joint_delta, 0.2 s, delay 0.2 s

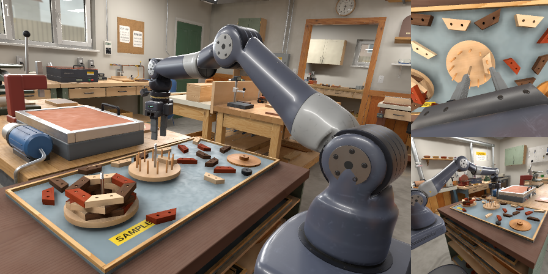R joints 9 65 32 0 82 154, 703 -98 1022, 1 -1 -100, 30 -95 1, 48. Torso joints 585. Base. Camera -10 536 1286, 60 -75 -27, -77 -64 7

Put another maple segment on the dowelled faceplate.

R412519478499503429502
